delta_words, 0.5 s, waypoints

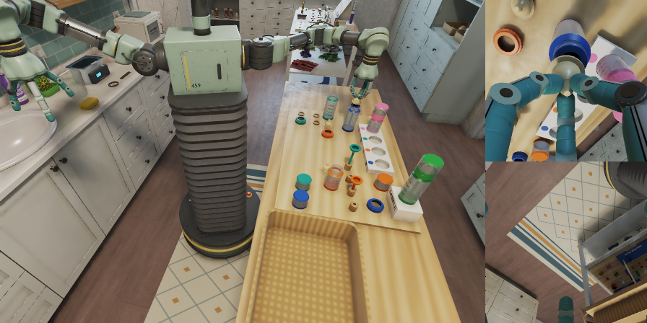R -580 388 664, 0 100 0, 99 0 12, 142, tips 0 -82 147, 71 41 147, -71 41 147. L 528 575 1060, 0 100 0, 69 0 72, 7, tips 0 13 146, 10 -6 145, -10 -6 145. Base. Camera 780, 0 68 73, 100 0 0

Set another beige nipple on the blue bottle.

R right 1 near 1 tipaway 0 L right 3 down 4 away 5 tipaway 1 close 7t500493497i492505495m508505495 B500500500
